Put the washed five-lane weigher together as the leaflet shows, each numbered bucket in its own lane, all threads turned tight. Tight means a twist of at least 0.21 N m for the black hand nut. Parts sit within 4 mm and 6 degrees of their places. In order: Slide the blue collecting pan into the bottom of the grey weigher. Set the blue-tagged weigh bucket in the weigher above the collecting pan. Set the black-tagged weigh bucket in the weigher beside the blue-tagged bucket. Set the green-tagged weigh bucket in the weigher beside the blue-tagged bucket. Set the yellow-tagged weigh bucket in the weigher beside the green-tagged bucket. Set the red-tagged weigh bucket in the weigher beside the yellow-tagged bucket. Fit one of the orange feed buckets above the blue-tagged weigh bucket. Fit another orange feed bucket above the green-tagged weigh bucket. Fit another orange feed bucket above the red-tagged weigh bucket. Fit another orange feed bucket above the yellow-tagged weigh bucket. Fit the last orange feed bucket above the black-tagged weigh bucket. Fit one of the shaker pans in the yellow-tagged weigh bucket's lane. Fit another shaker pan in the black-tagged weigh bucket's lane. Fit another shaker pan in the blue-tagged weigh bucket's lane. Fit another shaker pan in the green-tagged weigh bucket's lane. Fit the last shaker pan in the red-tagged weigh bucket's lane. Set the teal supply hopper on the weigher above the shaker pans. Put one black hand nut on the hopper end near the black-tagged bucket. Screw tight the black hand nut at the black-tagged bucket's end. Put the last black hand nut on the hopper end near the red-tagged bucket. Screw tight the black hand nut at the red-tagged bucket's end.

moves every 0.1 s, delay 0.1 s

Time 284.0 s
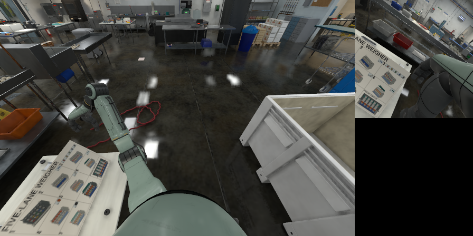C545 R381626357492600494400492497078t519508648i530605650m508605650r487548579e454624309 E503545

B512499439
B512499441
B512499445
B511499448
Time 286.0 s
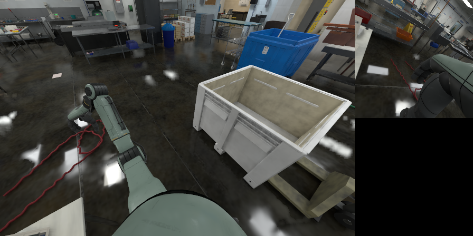C545 R380626356492599495400491496078t519508648i530605650m508605650r487548579e456624311 E503545

B514500515
B517500519
B520500522
B524500526
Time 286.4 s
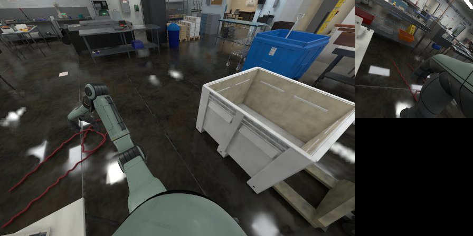C545 R380626356492599494400491496078t519508648i530605650m508605650r487548579e456624310 E503545

R500500500 B528500530
B531501534
R499501500 B535501538
B538501539
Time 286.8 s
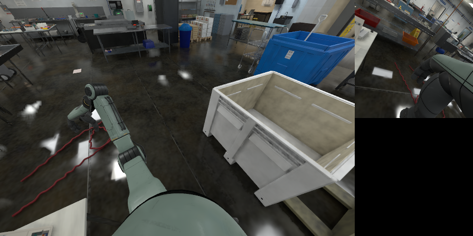C545 R380626356492599494400491496078t519508648i530605650m508605650r487548579e457624309 E503545

B541502542
B543502546
B546502547
B549503548
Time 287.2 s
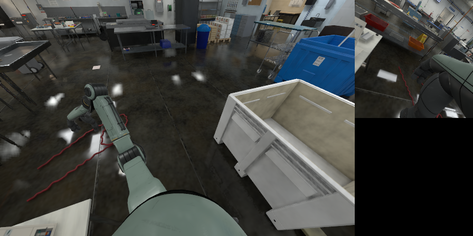C545 R380626356492599494400491496078t519508648i530605650m508605650r487548579e457624309 E503545

B552503552
B553503552
B556503553
B558504555
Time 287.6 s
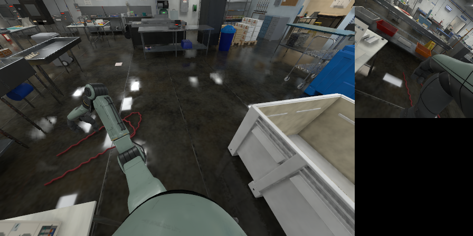C545 R380626356492599494400491496078t519508648i530605650m508605650r487548579e457624308 E503545

B560504558
B561504557
B563504558
B564504559
